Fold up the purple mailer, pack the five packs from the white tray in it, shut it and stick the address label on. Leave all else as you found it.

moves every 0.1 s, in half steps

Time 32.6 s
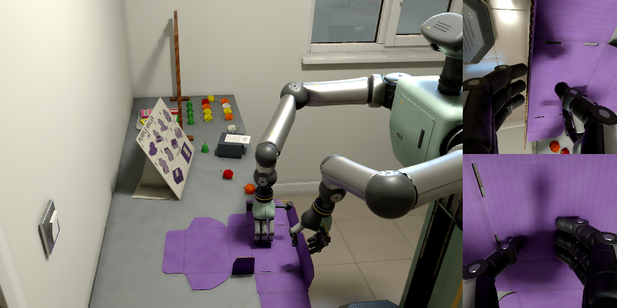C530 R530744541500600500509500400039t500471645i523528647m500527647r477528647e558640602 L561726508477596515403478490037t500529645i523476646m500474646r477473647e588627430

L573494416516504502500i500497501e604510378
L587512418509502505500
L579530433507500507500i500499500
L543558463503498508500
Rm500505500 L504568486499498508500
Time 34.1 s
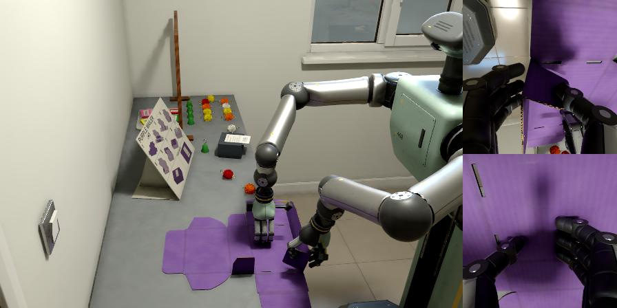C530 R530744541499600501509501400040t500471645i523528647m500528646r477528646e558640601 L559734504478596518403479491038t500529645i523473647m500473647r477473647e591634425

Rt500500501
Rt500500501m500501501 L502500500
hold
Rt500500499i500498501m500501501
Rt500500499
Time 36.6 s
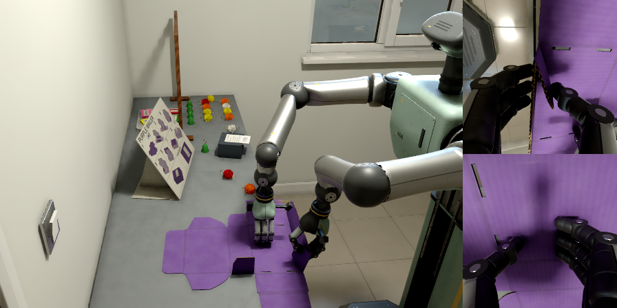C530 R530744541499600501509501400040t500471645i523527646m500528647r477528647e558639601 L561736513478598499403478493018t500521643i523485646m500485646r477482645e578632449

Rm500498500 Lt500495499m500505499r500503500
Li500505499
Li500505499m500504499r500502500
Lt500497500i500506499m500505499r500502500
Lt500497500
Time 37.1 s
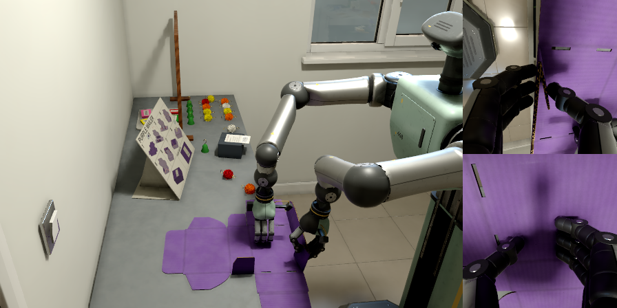C530 R530744541499600501509501400040t500471645i523527646m500528647r477528647e558639601 L561736513478598499403478493012t500518643i523488646m500488646r477485645e578632449

Lm500505499r500502500
Rm500497500r500501500 Lt500497500i500506499m500505499r500502500
Lt500496499i500506498
Rt500500499 Lt500498500r500502500
Lt500497499i500505498m500504499r500502500
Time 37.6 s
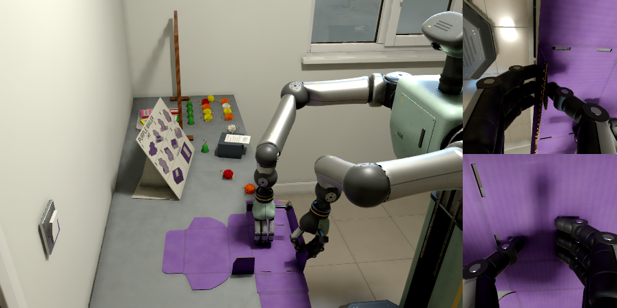C530 R530744541499600501509501400040t500471645i523527646m500528646r477528646e558639601 L561736513478598499403478493007t500516643i523491646m500491646r477488645e578632449

Rr500501501 Lt500496499i500506498m500505498
Ri500501501 Lt500495498r500502499
hold
Rt500500501m500497501 Lt500495498i500507497m500506498r500502499
hold
Ri500502501
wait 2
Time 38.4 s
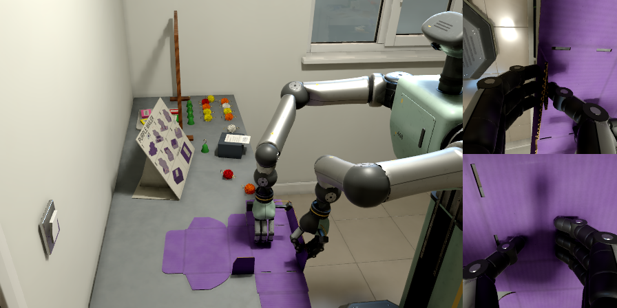C530 R530744541499600500509500400039t500471645i523527647m500528647r477527647e558639601 L561736513478598499403478493006t500515643i523492646m500491646r477490645e578632449

L502498500500500498500t500497499i500505498m500504499r500501500
Rm500497500 Lt500499500i500501500m500501500r500501500
Ri500503500 L502500500502500498500t500501500i500499500m500499500r500499500
L502500498504502499500
L499498494506502501500t500501500i500499500m500499500r500498500
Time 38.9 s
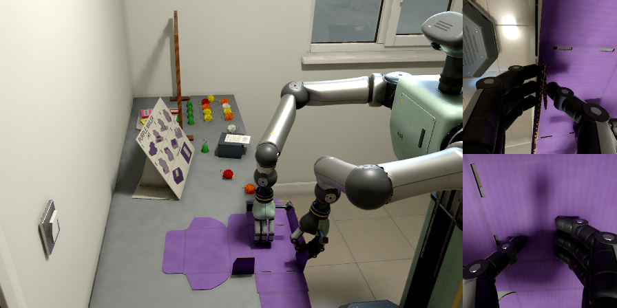C530 R530744541499600500509500400039t500471645i523528647m500528647r477527647e558639601 L562736512480598501402480493009t500516644i523490646m500490646r477489645e578632447

Rt500499500 L493498489508500501500t500502500i500499500m500499500r500498500
L490498485510500499500t500504500i500496500m500496500r500496500
L490498481512502500500t500510500i500489499m500489499r500490500
Ri500500501 L491498477512502501500t500515501i500485499m500483499r500484501
L495496475512502501500t500516501i500483499m500483499r500484501
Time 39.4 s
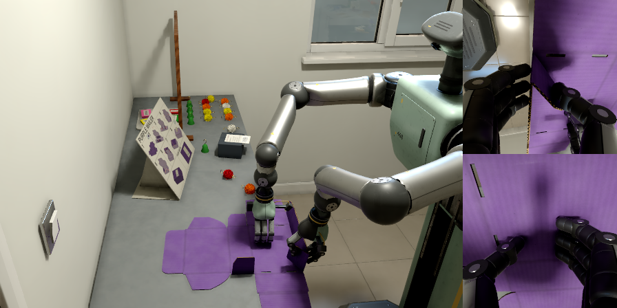C530 R530744541499600500509500400039t500471645i523528647m500527647r477527647e558639601 L559735508479597511402480492032t500527644i523477646m500477646r477477646e584633435

L500496472512502501500t500510501i500486500m500490500r500488501
L502496466514500502500t500503500i500496500m500498500r500498500
L505496462514500502500t500499500i500498500m500499500r500499500
L511498459512502501500t500495499i500503500m500502500r500503500
L521500458510502499500t500491499i500505500m500504500r500505500
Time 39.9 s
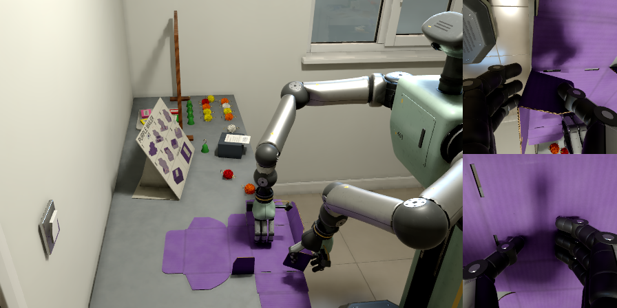C530 R530744541500600500509500400039t500471645i523528647m500527647r477527647e558639601 L560734499478595521403479491044t500532645i523469646m500470646r477470646e596634419

Rr500503501 L530502453506502499500t500489497i500506499m500505499r500506499
Rt500500501 L532498437502506496500t500490498i500506500m500505499r500506499
Ri500500501 L532492425499514496500t500502501i500499501m500500501r500500501
L523490426498534498500i500499501m500499501r500499501
Ri500499500 L516492436498556502500r500498501
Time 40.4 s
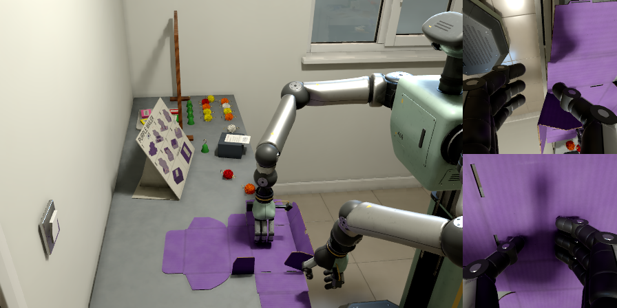C530 R530744541500600501509501400038t500471645i523528647m500527647r477527647e558639601 L568733480484595527402481510035t500526644i523473646m500474646r477474647e614633405

L506496452499570508500
L500500470500576512500e517488490
Rm500499500 L495502477500578514500
L497506479498580516500
Rt500499500 L500514480500580518500
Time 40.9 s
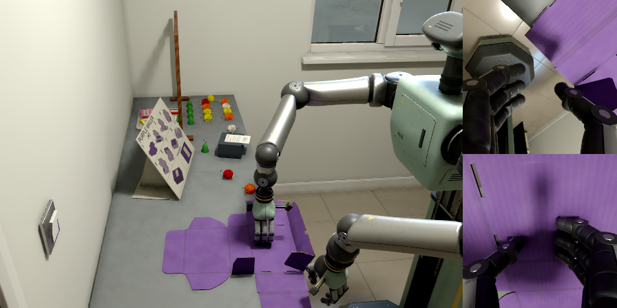C530 R530744541500600501509501400038t500471645i523528647m500527647r477527647e558639601 L568734471495594534436471571037t500528645i523473646m500474646r477474647e620631401

L507526479501580520500
Ri500498500 L517552478501580524500
L522570483503572527500
L503554504504548519500e485532508
Rr500504501 L477522525501522508500
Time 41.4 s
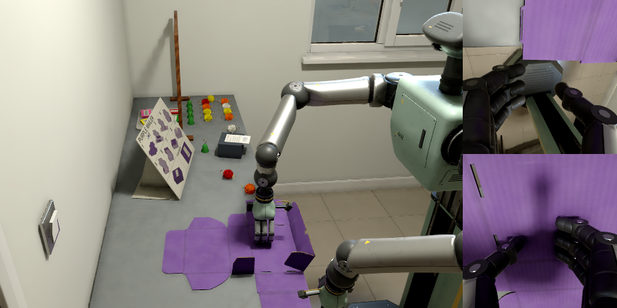C530 R530744541499600501509501400038t500471645i523528647m500527647r477527647e558640601 L570747468498593538490462592037t500528645i523473646m500474646r477474647e619636402

Rm500500499 L464496532
L469482524
L480466516
Rt500499500m500501501 L491456509
Rm500501501 L492442513500500502500
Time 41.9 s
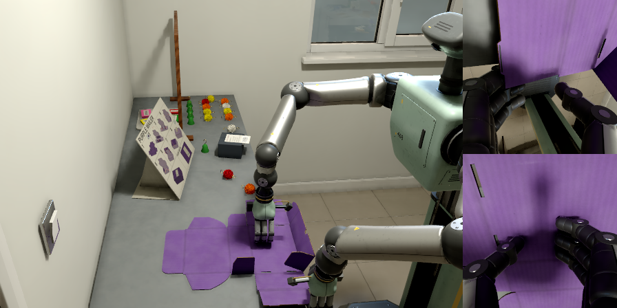C530 R530744541500600501509501400038t500471645i523528647m500527646r477527646e558640601 L564740473498593538493462592037t500528645i523472647m500474646r477474647e614634405

Ri500497500r500504501 L491432523
L492428533i500502500
L495432540
L496436546
L496440550i500503500
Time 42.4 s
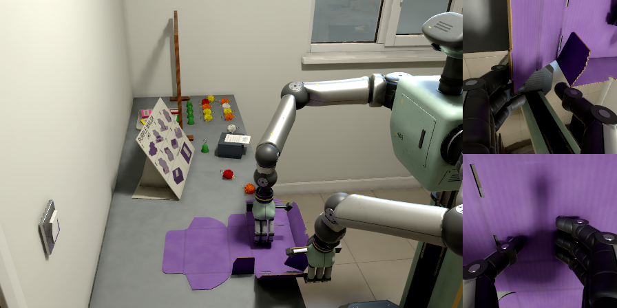C530 R530744541500600501509501400038t500471645i523528647m500527646r477527646e558640601 L562722483498593538494462592037t500528645i523472647m500474646r477474647e613627406

L495448556e469474524
L496456564i500504499e462474530
Ri500497500m500501501 L495464570i500504499
L495472574
Rr500505501 L495482572
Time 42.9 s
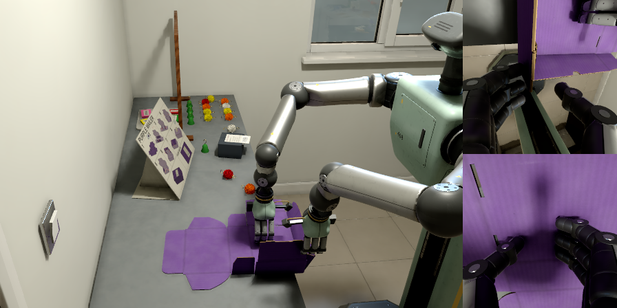C530 R530744541500600500509500400038t500471645i523528647m500527646r477527646e558640601 L561712500498593537494463593037t500528645i523473647m500474646r477474647e603621413

Ri500496500 L496492566
Rt500500501 L497500560
L498502550
L501496506
Rm500501500 L503486460
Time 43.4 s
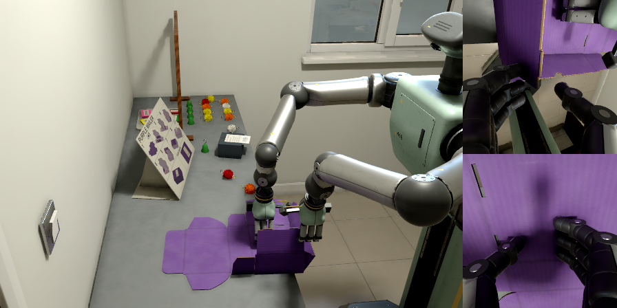C530 R530744541500600501509501400038t500472645i523525646m500528647r477529646e558639601 L560711509498593537494463593037t500528645i523474647m500474646r477474647e595622421

Rt500499500i500499500 L506482434e546486455
R506512503i500502500r500503501 L504482432500494498500
R505496505t500498500 L483480439493464489500
R510480503i500503500m500500501r500503501 L463478445487432478500
R525476495500502500500t500499500r500500501 L452478450483416472500i500500499
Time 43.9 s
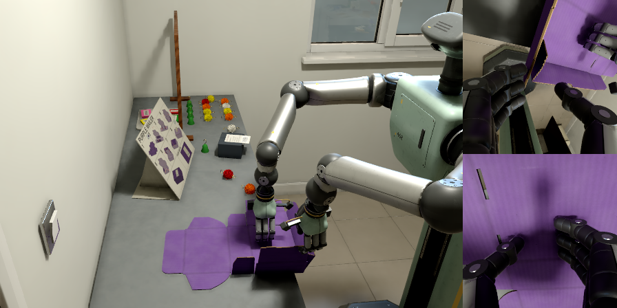C530 R531742542500600502509502400040t500471645i523526646m500528647r477531647e558639601 L556707493496594533467468589037t500528645i523475646m500473647r477474647e604618413

R540486489500504500500m500499500r500497499 L452478452483412472500i500498500
R533510492500504500500 L454484462487412476500e474478529
R519526494r500497499 L451490472490412481500e472478533
R506528499 L447496487492410485500
R502522502 L446504499494408487500
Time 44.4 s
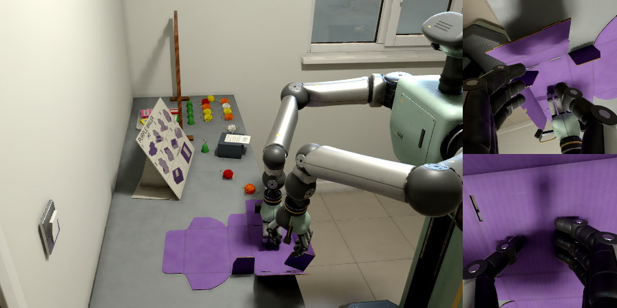C530 R537744539500600501507501400038t500470645i523527646m500526646r477527646e558640601 L541703483496598519404491526037t500528645i523474646m500473647r477474647e598614419

Rt500501500 L445508505493408489500
R501520506i500501501 L442508509495408491500
Rm500502501r500501501 L442510511495408491500e459506551
L442510513495408491500e458498559
Ri500502501 L445510517495408491500e457492569
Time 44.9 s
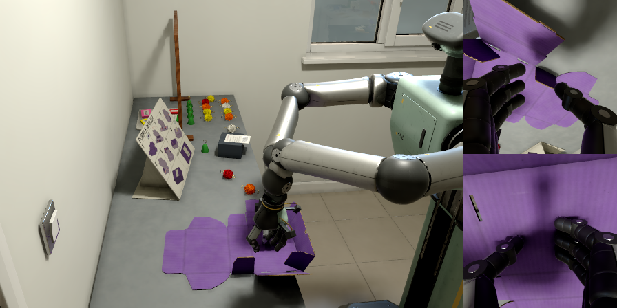C530 R537744539500600501507501400038t500470645i523527646m500526646r477527646e558641601 L526706485493599510417500444037t500528645i523474646m500473647r477474647e588617432

L449516522495408489500e456498577
Rt500502501r500501502 L452520532493408489500e454504591
Rm500503502 L455528541494408487500e455512603
Ri500502502 L458536545494410487500e458528614
L462548546494414487500e463546616
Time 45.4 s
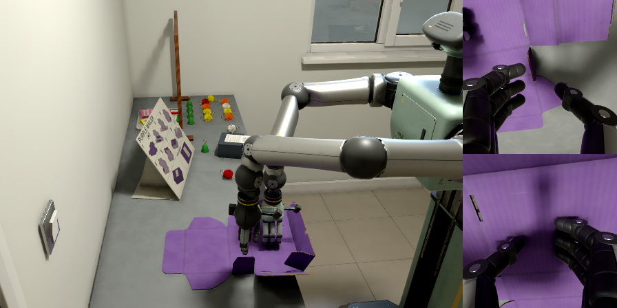C530 R537744539499600501507501400038t500471645i523527647m500527647r477527647e558641601 L514714495501600501489502401037t500528645i523474646m500473647r477474647e576619457

Rt500502500i500502501r500501501 L478564530495446491500e477548586
Rm500503501 L490572513498476498500e490544547
Ri500502501r500501501 L498548500e498530516
Ri500502501m500503501
L500500500
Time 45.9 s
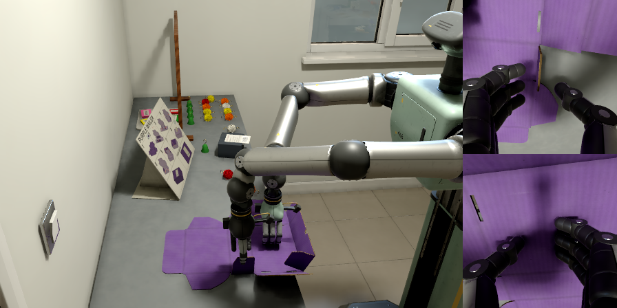C530 R537744539500600500507500400038t500471645i523527647m500527647r477527647e558640602 L512726498504600501507500400037t500528645i523474646m500473647r477474647e573628469

L500500502500500500500
L500500500
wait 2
Rm500504501
Rt500501500
L498500500
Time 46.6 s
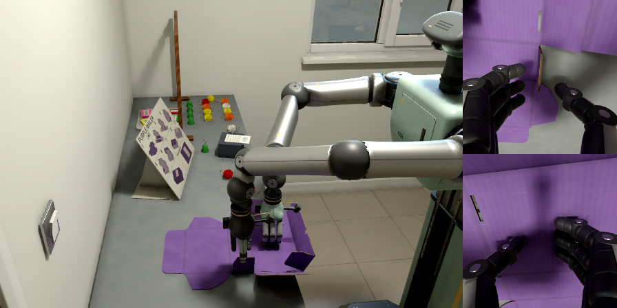C530 R537744539500600500507500400038t500471645i523527647m500527647r477528647e558640602 L511726498504600500507500400037t500528645i523474646m500473647r477474647e573628469

Ri500503501
Ri500503500
Rm500504500
hold
L500508498t500497500i500503500m500503500r500504500
Rr500500501 L500522498t500495500i500504500m500505500r500505500
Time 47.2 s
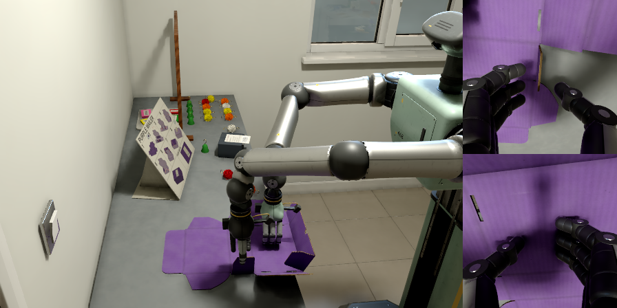C530 R537744539499600501507501400040t500471645i523528646m500529646r477528647e558640602 L511727497504600501507500400035t500527645i523475646m500474647r477475647e573628469

L502530500i500504500r500505500
Rm500502501 L502530500t500495500i500504500m500505500r500504500
Ri500502501 L500524500t500494498m500503499r500503499
L500518500t500499500i500500501m500501500r500501500
Rm500501501 L502510500t500498500i500501500m500501500r500502500
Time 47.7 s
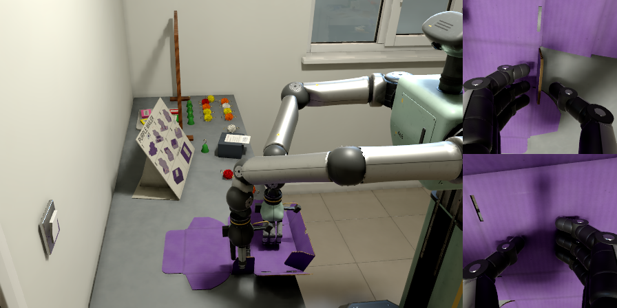C530 R537744539499600501507501400040t500471645i523528646m500529646r477528646e558640602 L511733498504600501507500400024t500521644i523478647m500480646r477480646e572633471

Lt500491498i500505499m500505499r500505499
Lt500499500i500502500m500501500r500501500
Lt500502501r500499500
Ri500502501m500501501 Lm500498501
Lt500484497i500499500m500512496
